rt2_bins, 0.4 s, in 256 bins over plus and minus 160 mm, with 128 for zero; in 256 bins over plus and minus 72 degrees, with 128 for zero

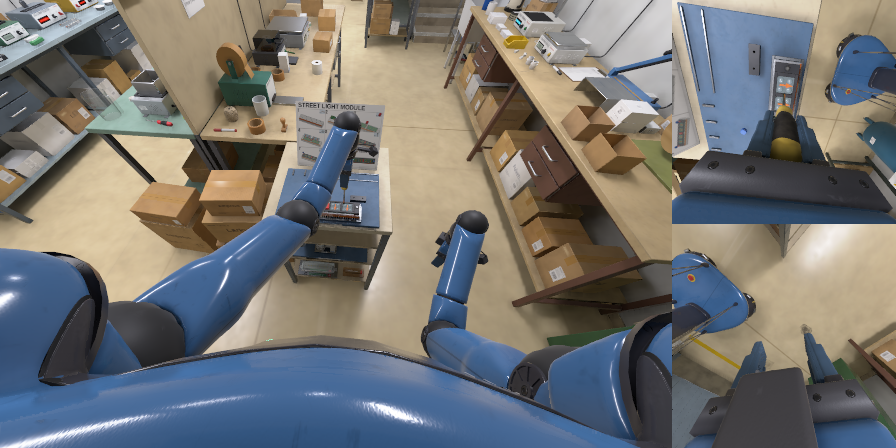R 467 -337 98, 0 0 -100, 83 -56 0, 56. L 678 29 233, 0 0 -100, -100 6 0, 30. Base. Camera 100 6 845, 53 5 -84, 9 -100 0

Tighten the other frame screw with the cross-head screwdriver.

0 128 128 128 128 128 128 102 128 92 128 128 128 205 253 128 128 128
